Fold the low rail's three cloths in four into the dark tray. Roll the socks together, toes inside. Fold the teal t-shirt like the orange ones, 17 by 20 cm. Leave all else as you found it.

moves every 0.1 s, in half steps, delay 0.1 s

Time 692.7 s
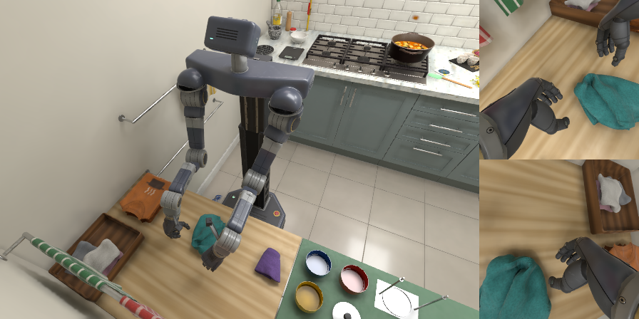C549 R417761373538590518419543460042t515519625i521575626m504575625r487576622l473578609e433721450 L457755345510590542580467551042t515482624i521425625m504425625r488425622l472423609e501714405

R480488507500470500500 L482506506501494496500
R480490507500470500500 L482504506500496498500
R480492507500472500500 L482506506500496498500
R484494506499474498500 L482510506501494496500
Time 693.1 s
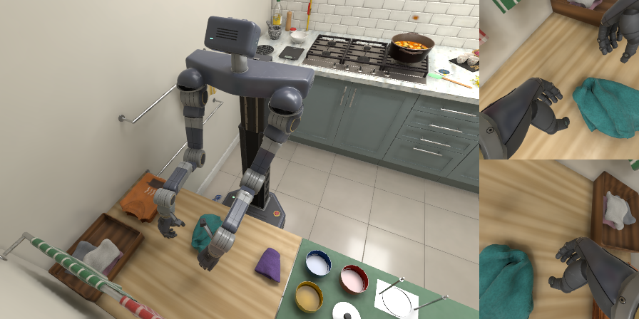C549 R412759374533590527430543443042t515519625i521575626m504575625r487576622l473578609e430721450 L453757345511590543577465554042t515482624i521425625m504425625r488425622l472423609e500713405

R488496505495474495500 L480514507499494496500
R489498503493476494500 L475514508499494498500
R491498504494478492500 L475516508499494496500
R490498506496476493500 L475514508499494496500
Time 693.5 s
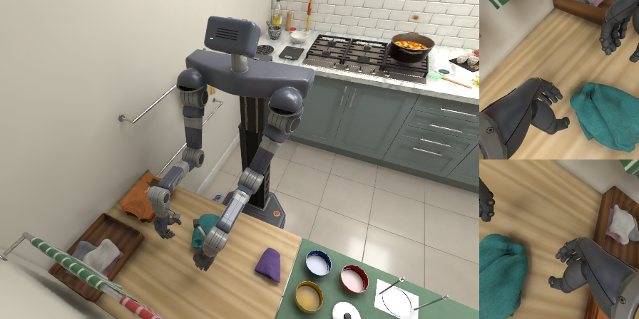C549 R409759375531590530444543429042t515519625i521575626m504575625r487576622l473578609e428721451 L448760347511589544573463557042t515482624i521425625m504425625r488425622l472423609e498712406

R491500504496476493500 L475514508499494498500
R489500503494476492500 L477516509499494496500
R491498504493478494500 L480516507
R495500503497488497500 L488516505500498498500
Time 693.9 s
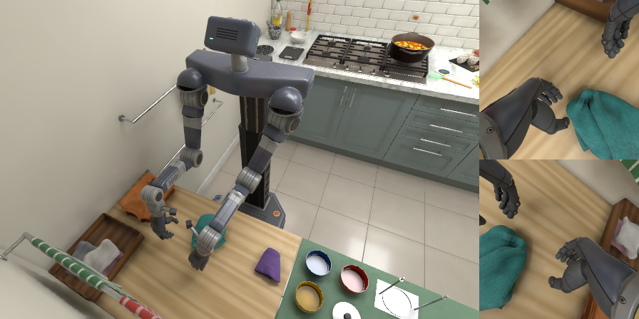C549 R406759376530590533461543418042t515519625i521575626m504575625r487576622l473578609e426721451 L442764348513589544569460560042t515482624i521425625m504425625r488425622l472423609e496711406

L497514503500498500500
R502500500 L501514502
R502500500 L503516505
L503516505
